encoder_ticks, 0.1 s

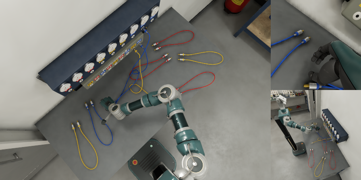R joints 68 32 -108 87 -158 46 -86, 588 -56 45, 4 10 -99, 100 2 4, 24, tips 15 27 125, 24 66 126, 6 66 125, -9 41 66, -21 39 60. Torso joints 868. Base. Camera 320 -83 1322, 16 -15 -97, -69 -73 0
2817,2412,817,3038,255,2567,1071,24,15,27,125,24,66,126,6,66,125,-9,41,66,-21,39,60,868,0,0,2048

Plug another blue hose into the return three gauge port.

2788,2381,822,3000,228,2569,1094,25,16,27,125,24,66,126,6,67,125,-9,41,66,-22,39,60,868,0,0,2048
